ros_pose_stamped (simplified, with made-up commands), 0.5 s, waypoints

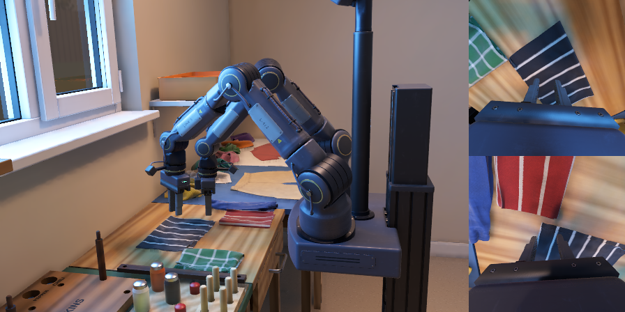R 473 -80 813, 3 1 -100, -31 95 0, 40. L 535 62 861, 5 0 -100, 78 -63 4, 30. Base. Camera -9 1355 1353, 25 -94 -23, -97 -25 -4
right_pose: {position: {x: 0.4726, y: -0.0804, z: 0.8130}, orientation: {x: -0.158, y: 0.987, z: 0.001, w: 0.017}}
right_gripper: {position: 0.0400}
left_pose: {position: {x: 0.5349, y: 0.0615, z: 0.8606}, orientation: {x: 0.902, y: 0.430, z: 0.025, w: 0.010}}
left_gripper: {position: 0.0304}
base: {forward: 0.0000, left: 0.0000, turn_left: 0.000}

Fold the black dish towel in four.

right_pose: {position: {x: 0.4796, y: -0.0812, z: 0.7980}, orientation: {x: 0.013, y: 1.000, z: 0.011, w: 0.016}}
left_pose: {position: {x: 0.5641, y: 0.0326, z: 0.8611}, orientation: {x: 0.950, y: 0.310, z: 0.033, w: 0.009}}
left_gripper: {position: 0.0305}
base: {forward: -0.0002, left: 0.0000, turn_left: 0.000}
